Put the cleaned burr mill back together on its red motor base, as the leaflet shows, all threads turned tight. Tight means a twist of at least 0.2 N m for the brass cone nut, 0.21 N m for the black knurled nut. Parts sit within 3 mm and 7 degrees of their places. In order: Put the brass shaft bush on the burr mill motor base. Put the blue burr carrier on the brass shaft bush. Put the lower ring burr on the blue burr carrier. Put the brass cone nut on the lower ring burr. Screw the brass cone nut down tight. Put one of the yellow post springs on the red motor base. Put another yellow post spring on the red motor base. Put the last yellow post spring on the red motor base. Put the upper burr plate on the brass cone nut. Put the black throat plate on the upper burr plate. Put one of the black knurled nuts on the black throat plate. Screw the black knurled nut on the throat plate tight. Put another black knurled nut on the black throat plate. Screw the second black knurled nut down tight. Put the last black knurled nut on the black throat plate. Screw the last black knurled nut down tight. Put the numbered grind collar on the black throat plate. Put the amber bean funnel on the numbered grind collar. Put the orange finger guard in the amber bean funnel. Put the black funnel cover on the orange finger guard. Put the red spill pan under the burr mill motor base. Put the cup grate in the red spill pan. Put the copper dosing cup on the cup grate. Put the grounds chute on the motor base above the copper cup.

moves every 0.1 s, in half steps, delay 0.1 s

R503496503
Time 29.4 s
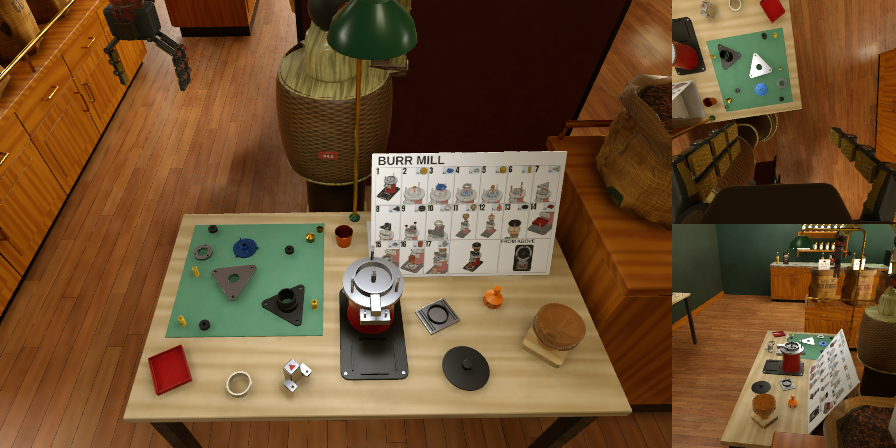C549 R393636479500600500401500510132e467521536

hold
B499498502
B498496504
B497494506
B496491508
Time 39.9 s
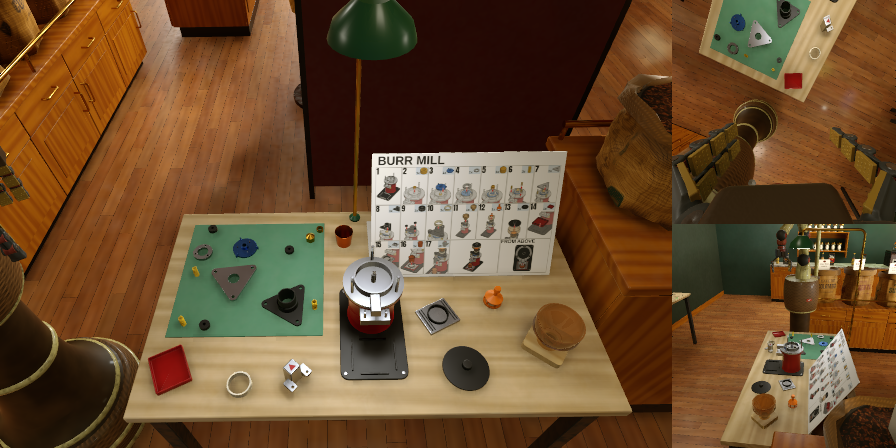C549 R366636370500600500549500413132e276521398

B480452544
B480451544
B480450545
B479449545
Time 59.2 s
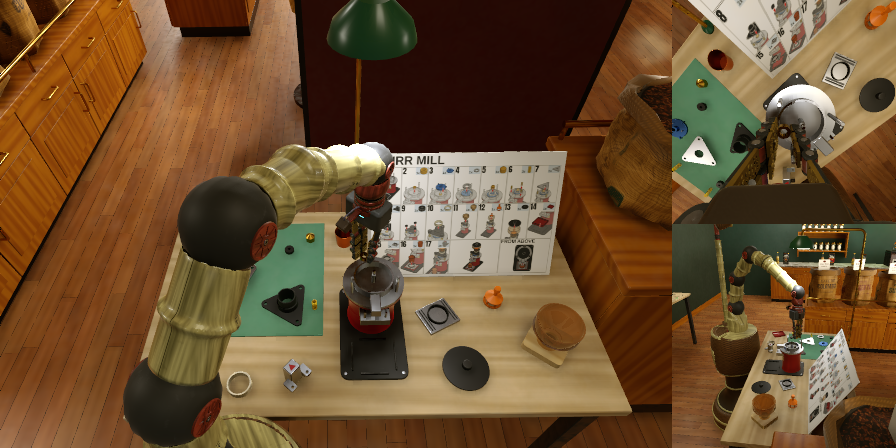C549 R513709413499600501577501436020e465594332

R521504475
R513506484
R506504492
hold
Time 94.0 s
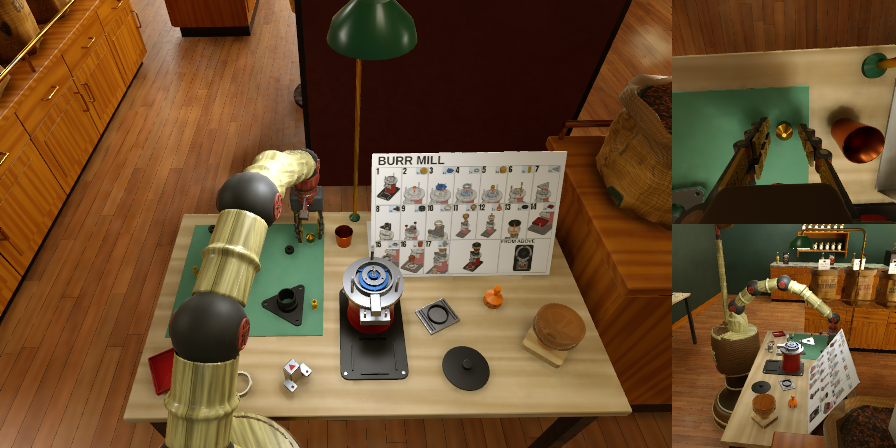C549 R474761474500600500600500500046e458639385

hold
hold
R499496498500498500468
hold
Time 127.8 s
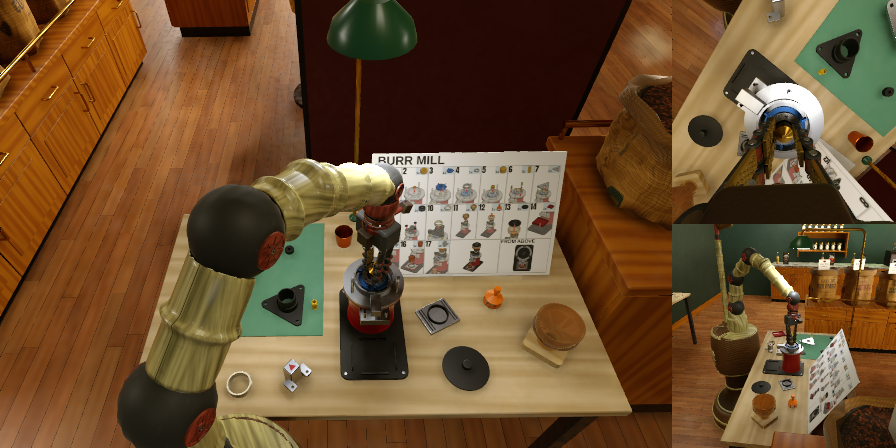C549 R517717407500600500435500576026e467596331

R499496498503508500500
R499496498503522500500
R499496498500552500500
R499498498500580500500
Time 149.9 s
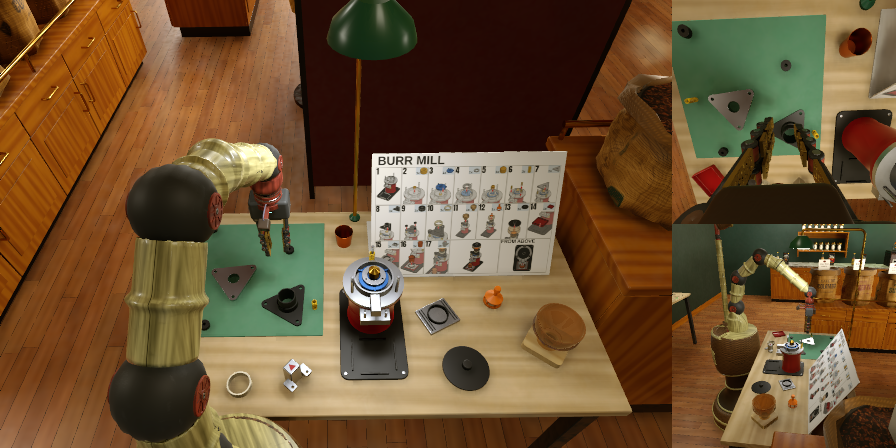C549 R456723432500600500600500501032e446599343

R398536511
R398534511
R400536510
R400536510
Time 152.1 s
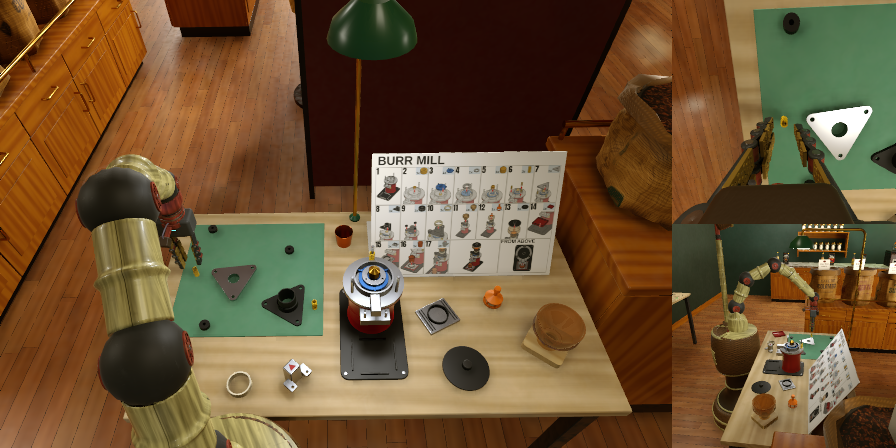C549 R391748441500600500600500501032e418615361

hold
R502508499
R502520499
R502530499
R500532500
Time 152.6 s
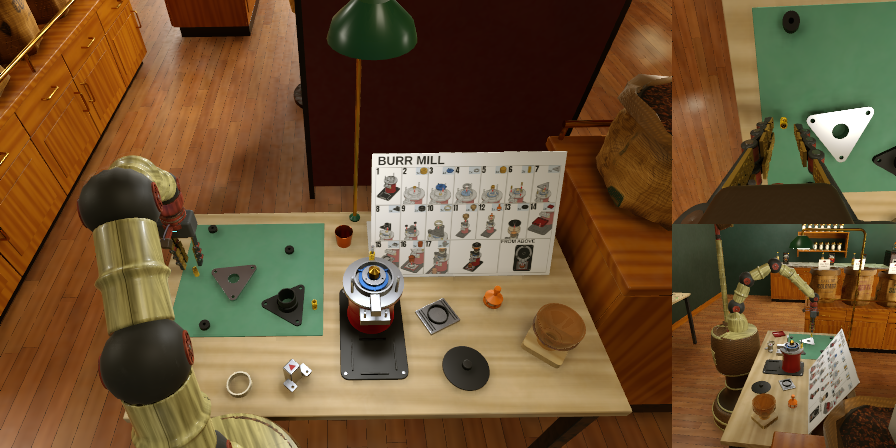C549 R391751441500600499600500501032e417617363

R502528499
R502518499
R502510499
R500506497
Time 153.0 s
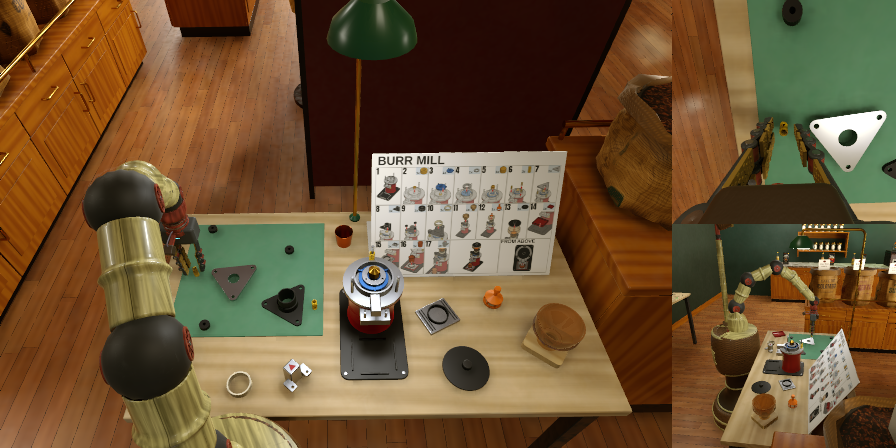C549 R391757441500600499600500501032e417620365

hold
hold
R502496499500500500468
hold
hold
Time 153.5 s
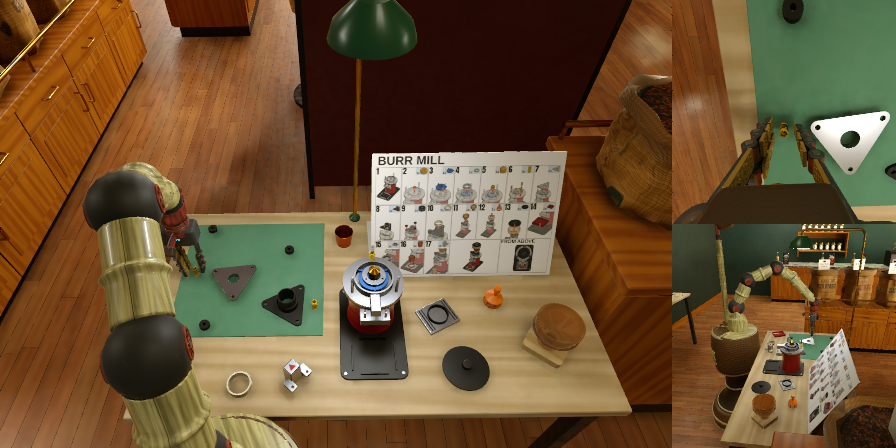C549 R391758441500600500600500501032e416621365

hold
hold
hold
hold
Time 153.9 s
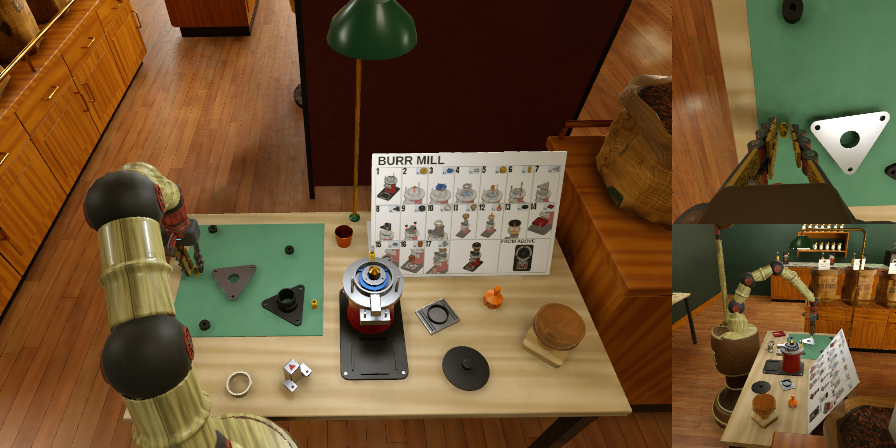C549 R391758441500600499600500501016e416621366

hold
hold
hold
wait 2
R503482497
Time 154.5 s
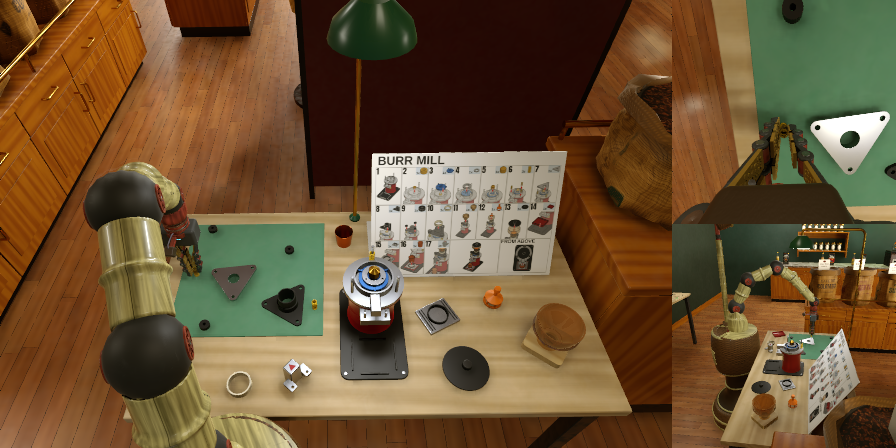C549 R391758441500600499600500501012e416621366

R511466494
R530452489
R553450480
R574450473
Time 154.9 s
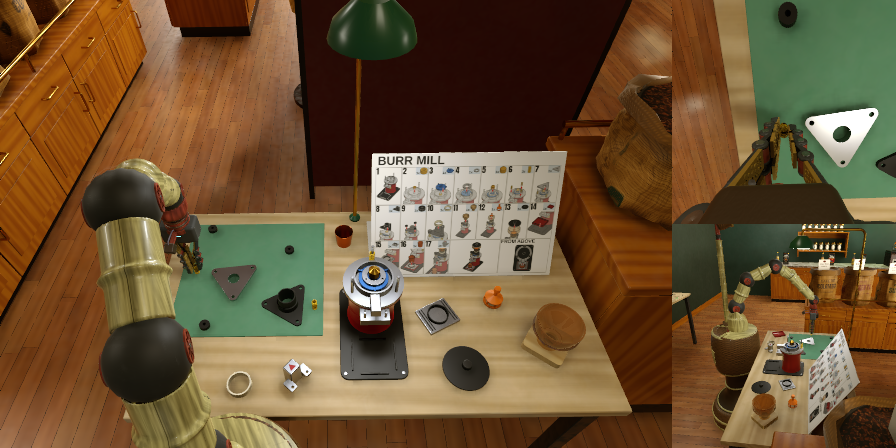C549 R394753440500600500600500501012e419617362

R587452468
R593452465
R593452465
R593452465
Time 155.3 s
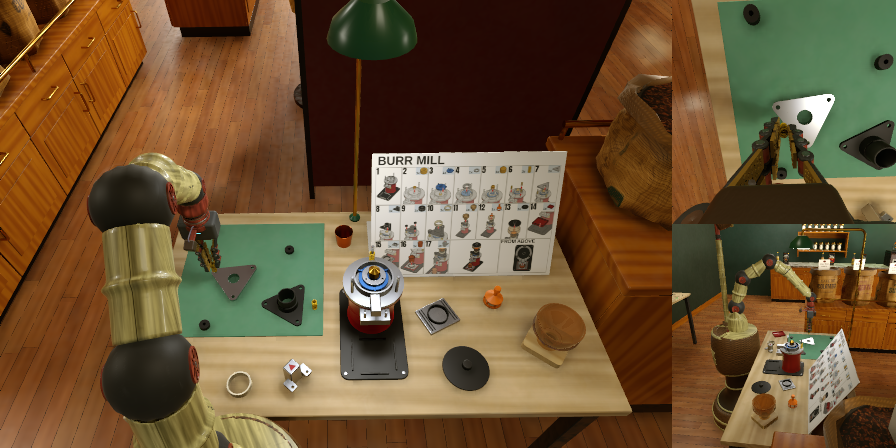C549 R411743434499600500600501501012e428608354

R591452467
R591452467
R593452465
R594452467
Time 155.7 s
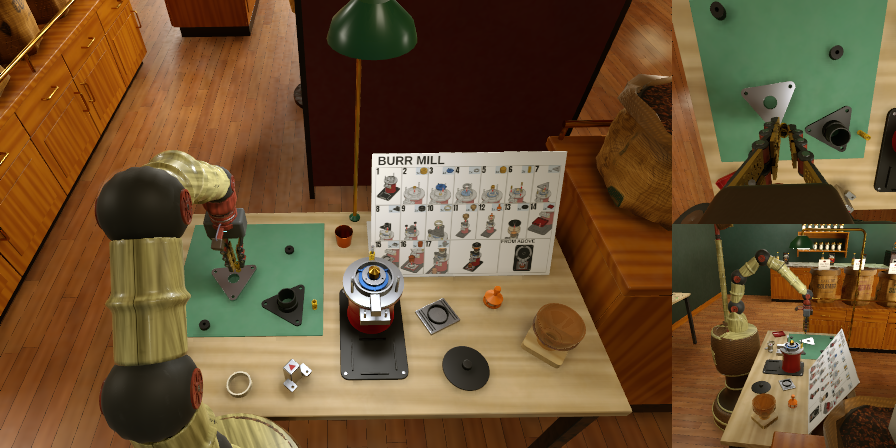C549 R428735427499600500600501501012e437600344

R593452465
R593452465
R593452465
R591450467
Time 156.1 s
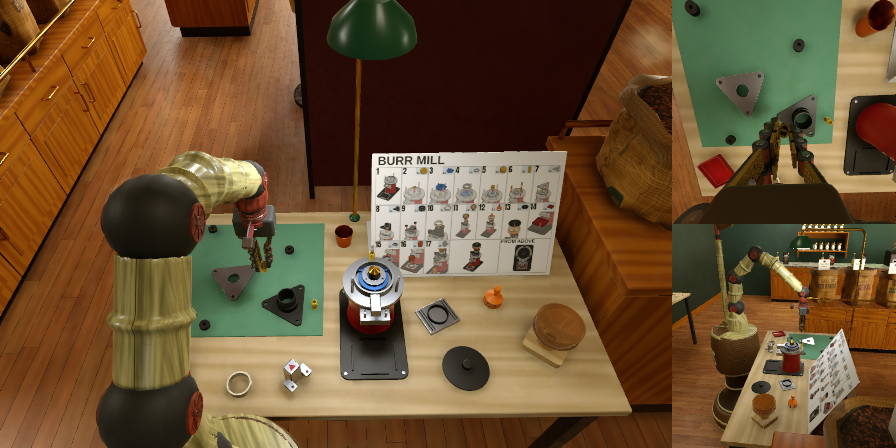C549 R450724419499600500600501501012e444595334

R591450467
R593450465
R593452465
R593452465500502497500
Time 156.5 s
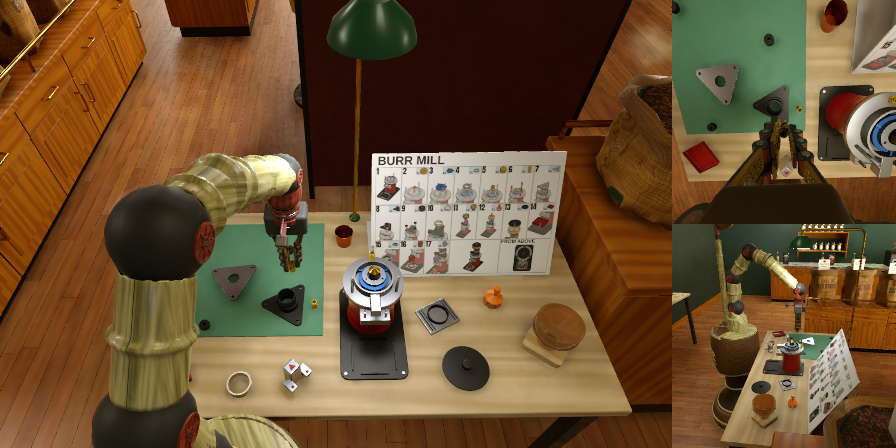C549 R470714412499600500600501501012e449591325

R591452467
R589454466
R584456470
R572464475
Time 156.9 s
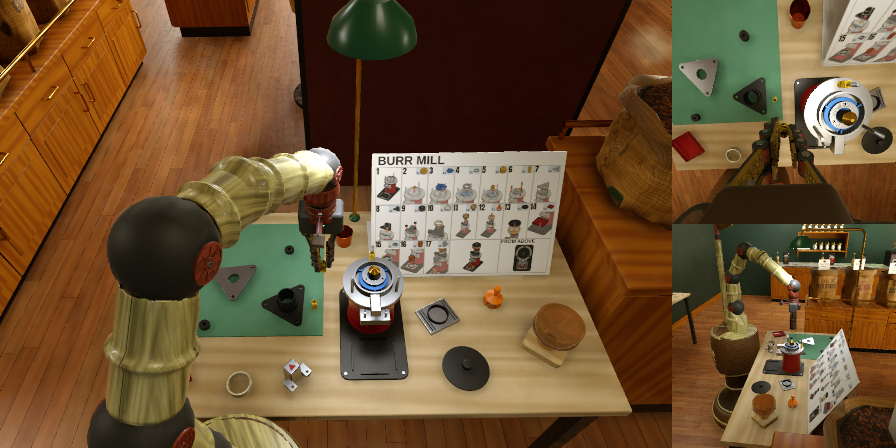C549 R489705405499600501600501501012e453589319

R558474479
R540490483
R527500488
R515504493
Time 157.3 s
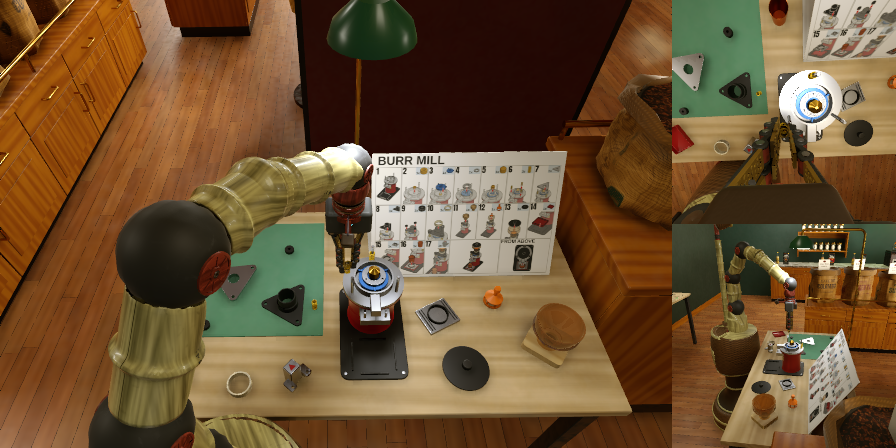C549 R502700401500600500600500500012e455588317

R509504495
hold
hold
hold
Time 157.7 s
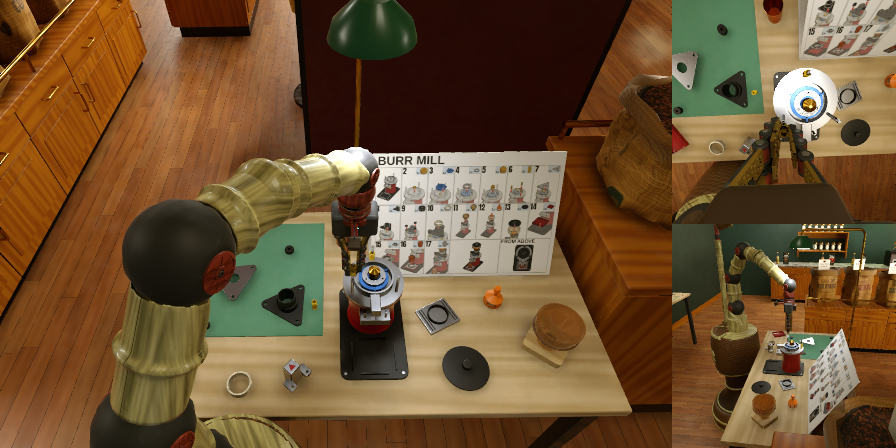C549 R504701400500600500600500501012e456589318

hold
hold
hold
R497496497
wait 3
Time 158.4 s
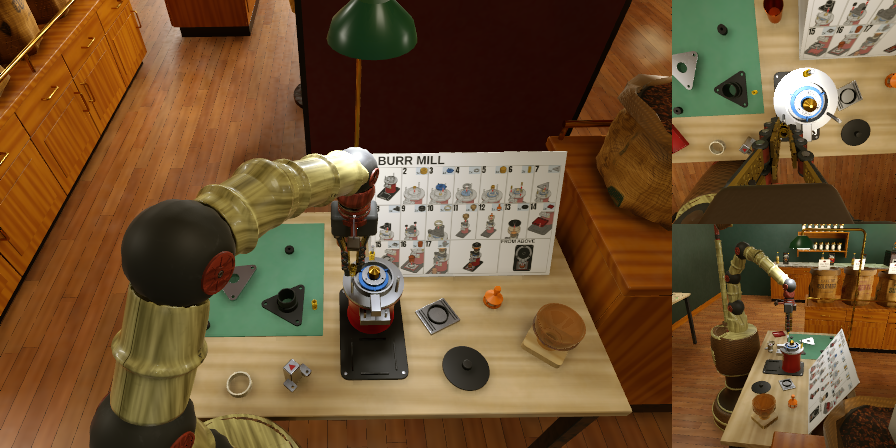C549 R504701400500600500600500501012e456589318

R499500496
R499504496503500500500
R499506496
R499506496
R499506496
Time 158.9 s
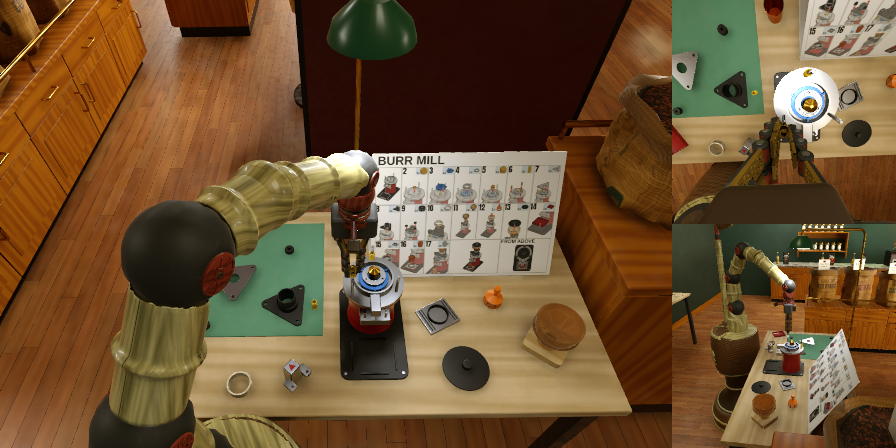C549 R504703400500600501600500501012e456589318

R499508496
R500508497
R499506498
R499506498
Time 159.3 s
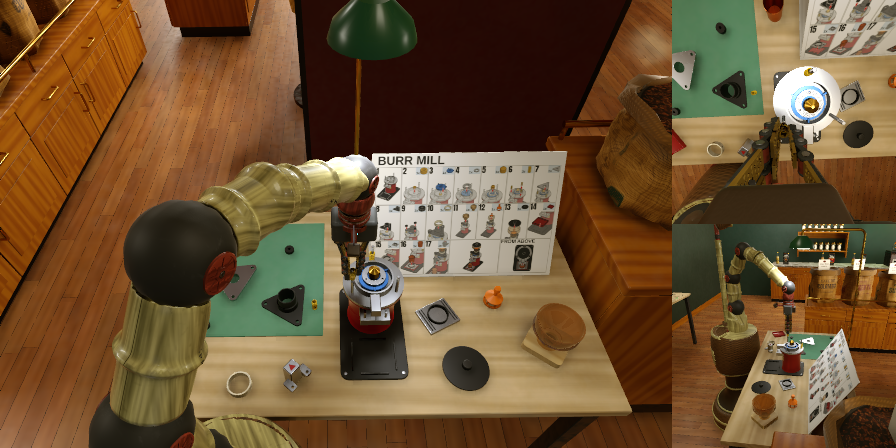C549 R504705400500600501600500501012e457589318

R497508497
R499508496
R499508496
R500508497
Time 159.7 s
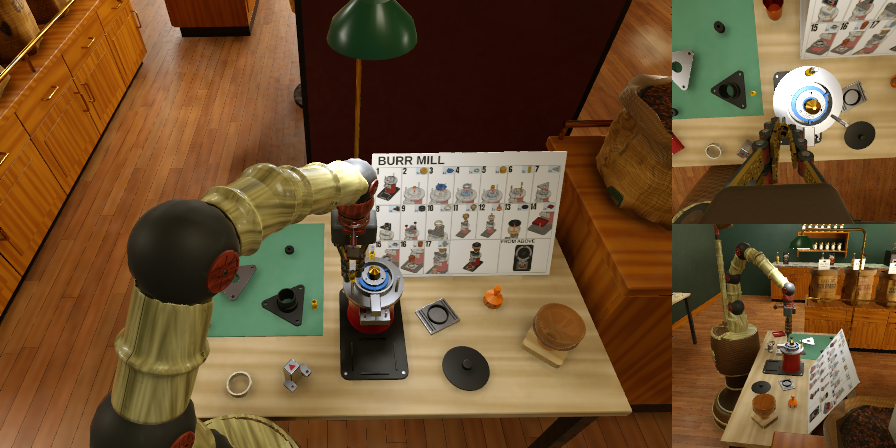C549 R504707400500600501600500501012e457590319

R499508498
R499506498
R499506496
R499508496
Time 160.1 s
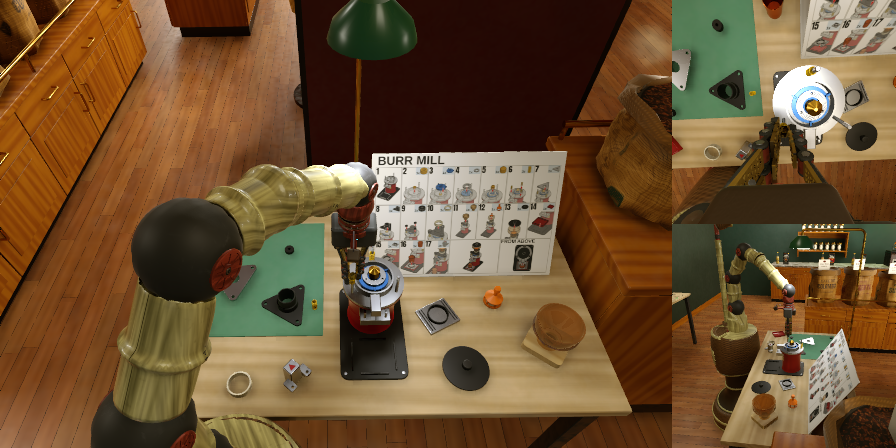C549 R504709400500600501600500501012e457590320

R499508496
R499508498
R499506498
R499506498
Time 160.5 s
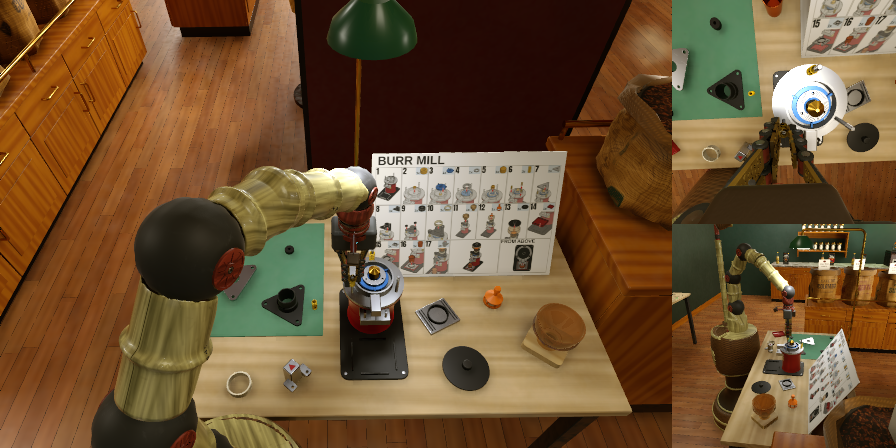C549 R504712400500600501600500500012e458591321

R499506496
R499508496
R499508498
R499508498
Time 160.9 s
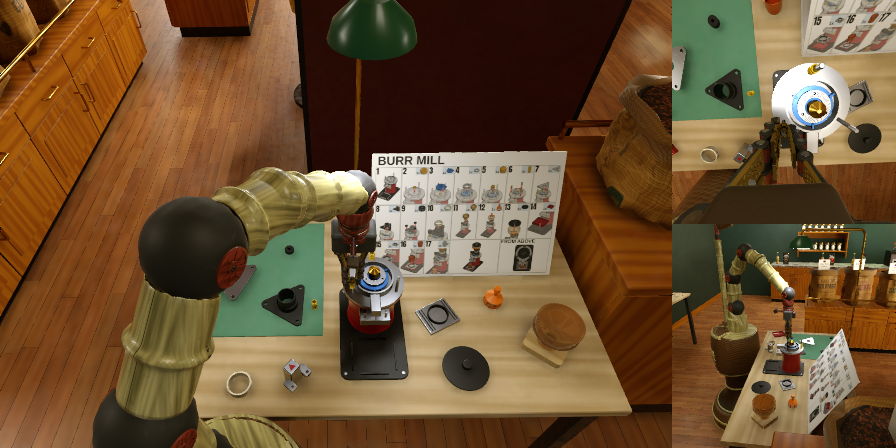C549 R504714399500600501600500500011e458591321

R499506498
R497506497
R497508497
R499508498
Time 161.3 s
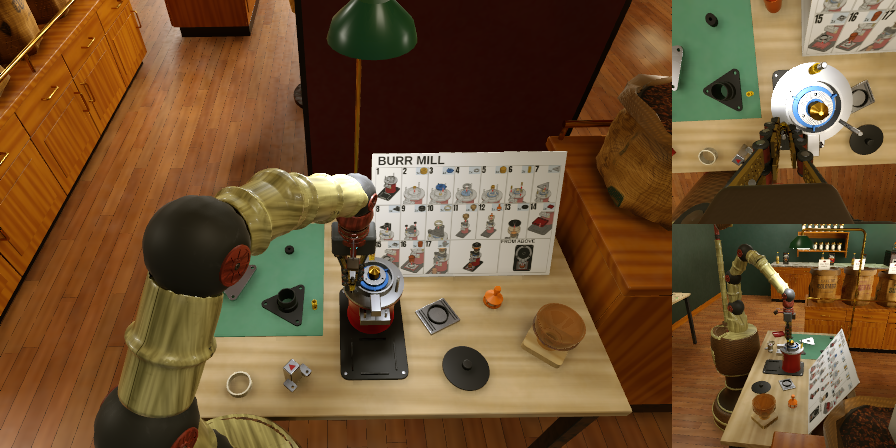C549 R504716400500600501600500500011e459592322

R500508497
R500508497
R497508497
R497504497
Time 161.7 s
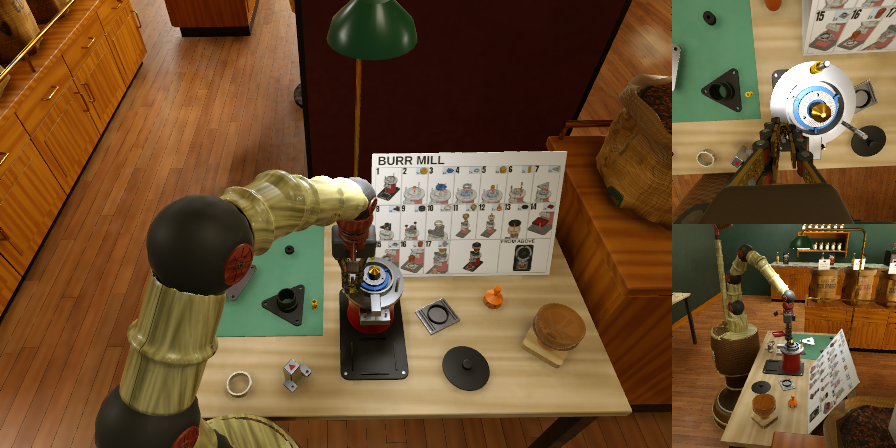C549 R504719400500600501600500500011e460593323

hold
hold
R499500498500500500510
hold
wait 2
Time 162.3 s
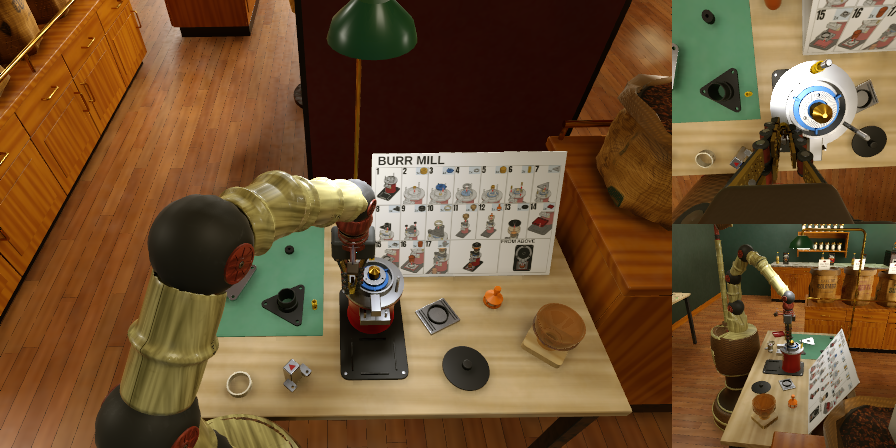C549 R504719400500600501600500501011e460593324

hold
R500498497
hold
hold
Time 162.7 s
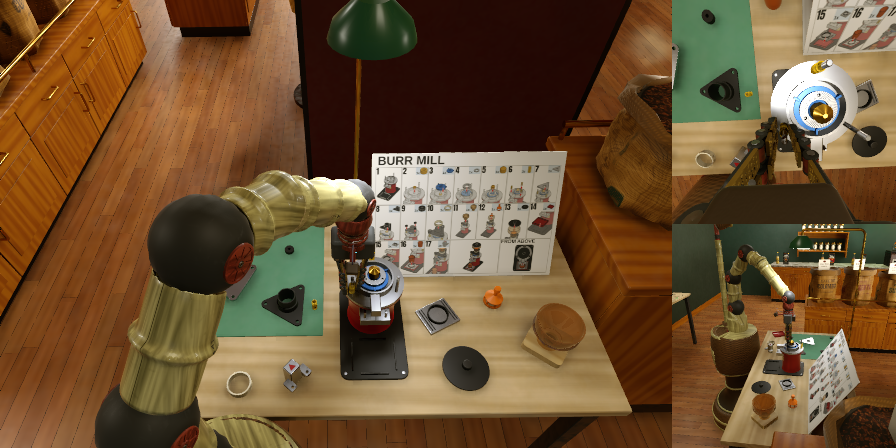C549 R504720400500600501600500500021e460593324

hold
hold
R499482496
R497466497
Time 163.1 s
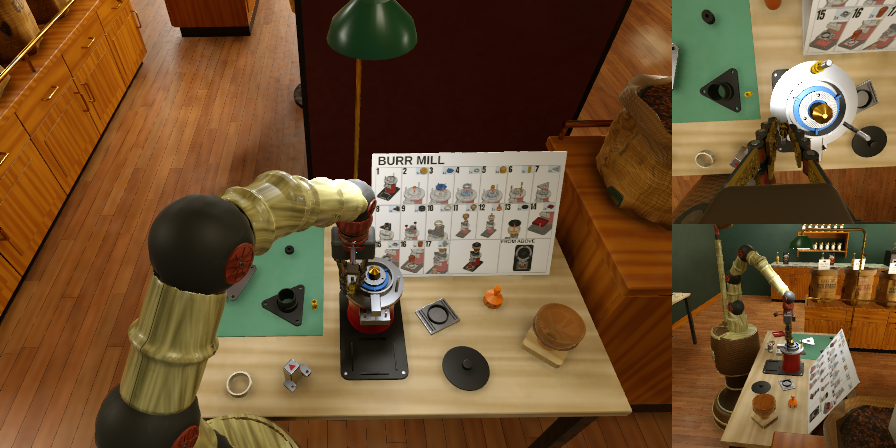C549 R504719400500600501600500501021e460593324

R497444497500502500500
R493434495500506500511
R486440493500516500500
R478456492500524500500
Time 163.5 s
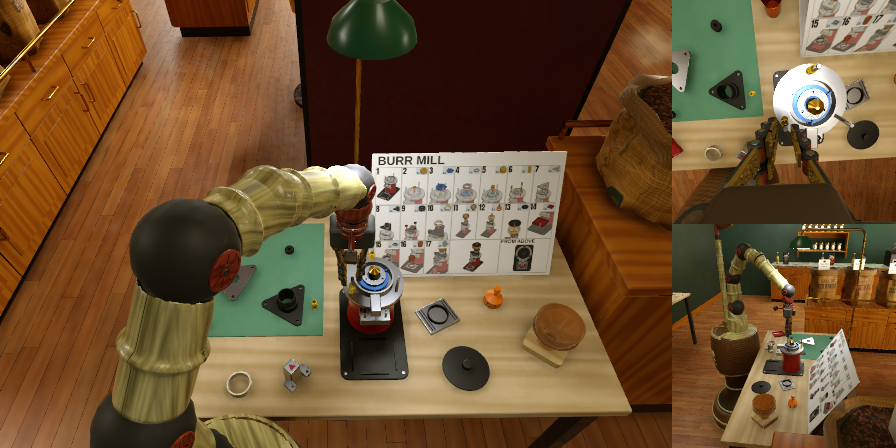C549 R503710399500600501600500499021e457590319

R468476493500534500500
R464490493500540500500
R464504493498542501500
R466516497498542501500
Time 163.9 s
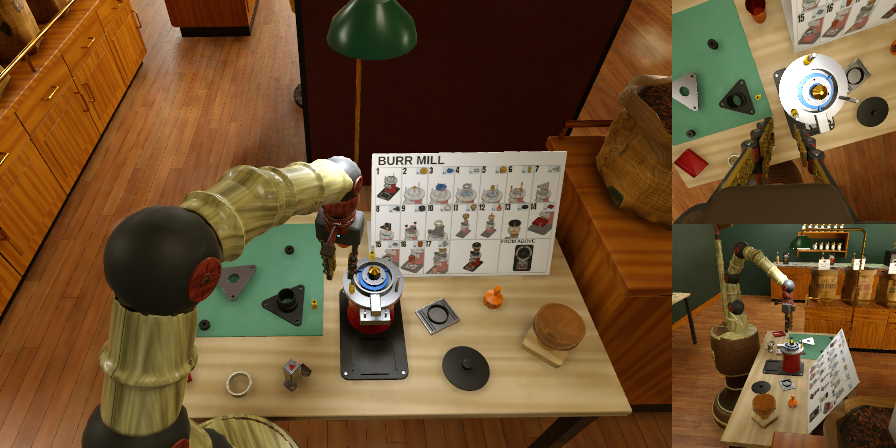C549 R497704398501600501597499475032e453588315

R467540501501544502500
R465560505501546502500
R464578509500552500500
R464584516500558500500
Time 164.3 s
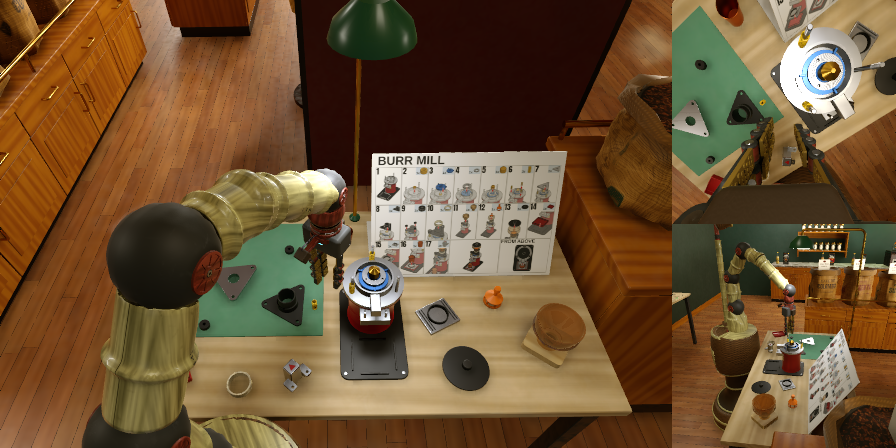C549 R490713399500600500584500445032e453589318

R466582522501556502500
R471576524501552502500
R476566525501546502500
R481558524503542500500
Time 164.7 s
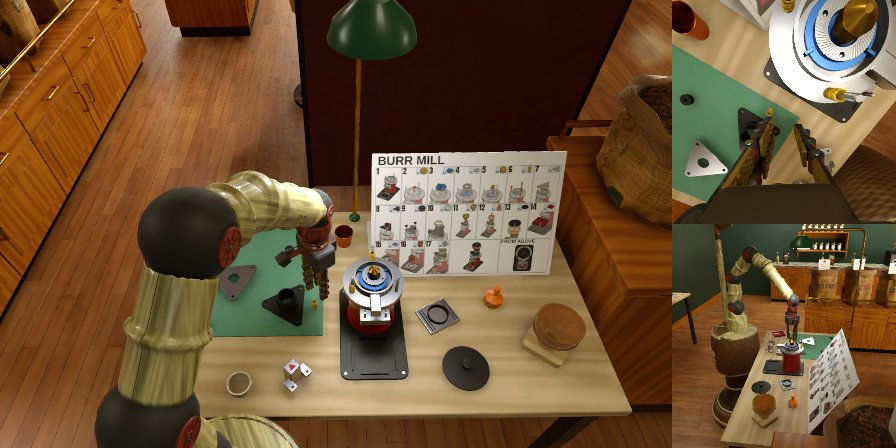C549 R483733405500600499552499414032e455595329

R486550524503536500500
R489544522503530500500
R491534520501524502500
R491524515501520502500
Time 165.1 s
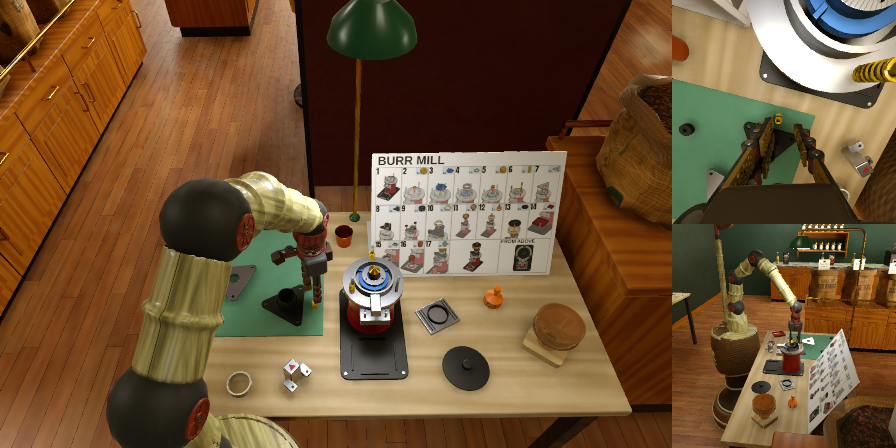C549 R480743410500600500531500405032e457601339

R495516509502514499500
R497510505502510499500
R497506503
R498502501501504502500
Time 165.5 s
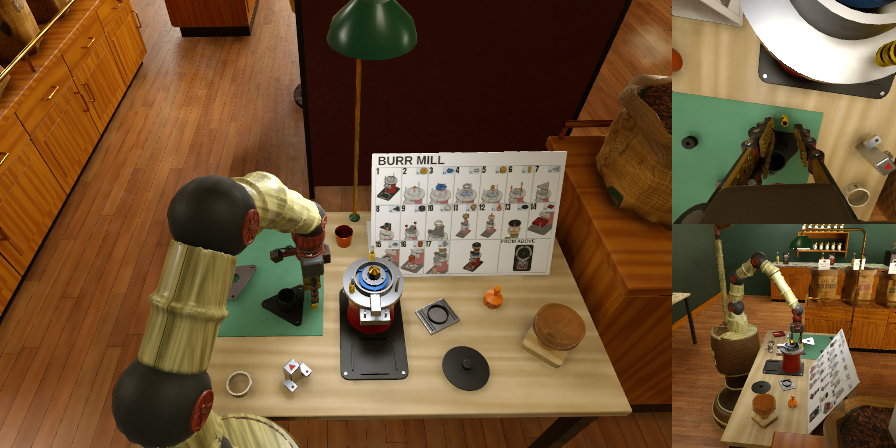C549 R479747412500600500519500402032e457603343

hold
hold
hold
R501508494
R502520493
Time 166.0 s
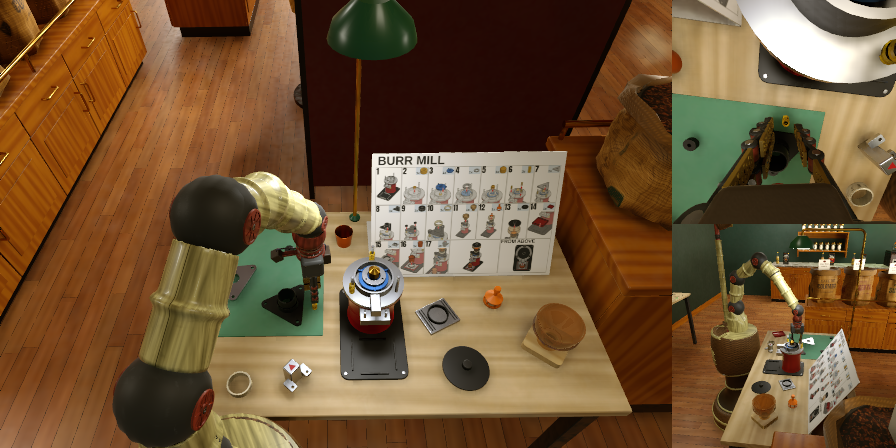C549 R479748413499600500518500402032e458604344

R502532493
R501534494
R499528496
R500518497
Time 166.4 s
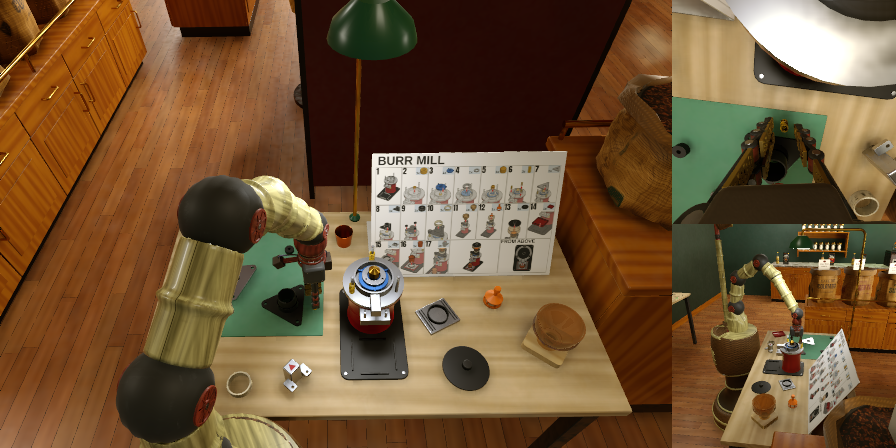C549 R479755412499600500518500402032e459607347

R499510498
R499506496
hold
R500498497
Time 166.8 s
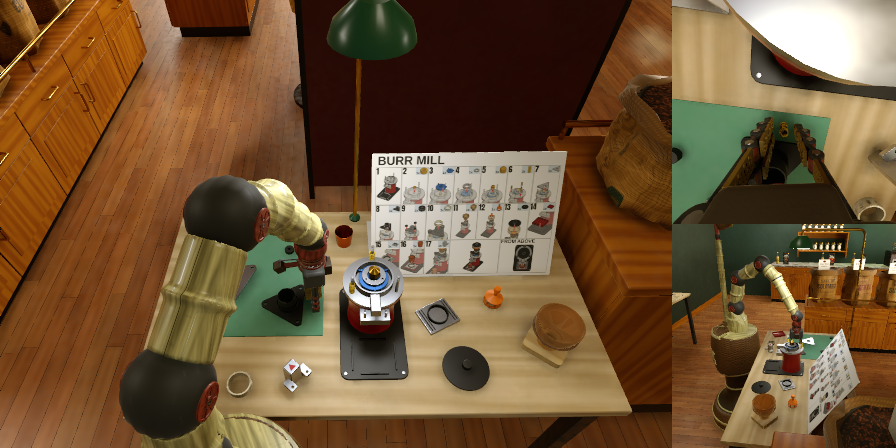C549 R479758412499600500518500402032e459608348

R499496498502500499468
hold
hold
hold
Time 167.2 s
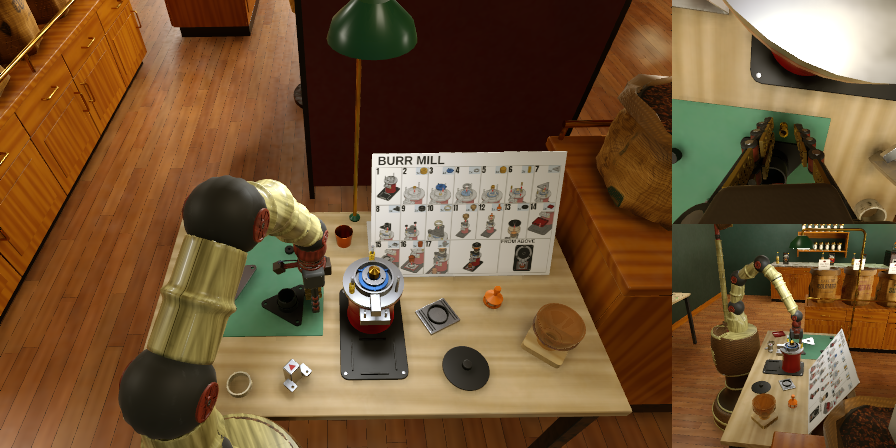C549 R479758412500600501518501402032e459608348

hold
hold
hold
hold
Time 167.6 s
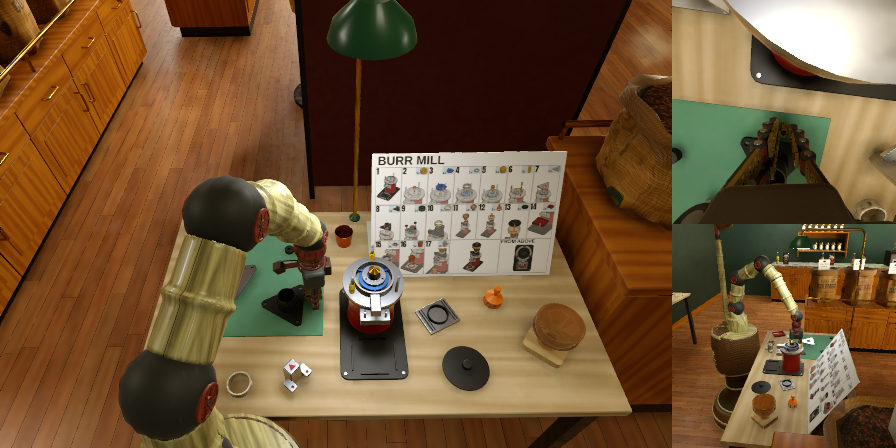C549 R479758412500600501518501402016e459608348

hold
hold
hold
hold
R502482499
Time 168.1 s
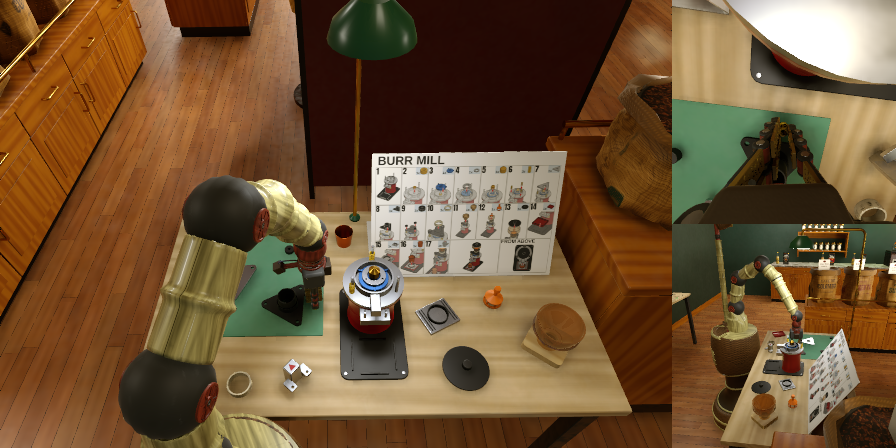C549 R479758412500600501518501402011e459608348

R503464497
R509438495500498500500
R515418493498496501500
R523402494500494500500
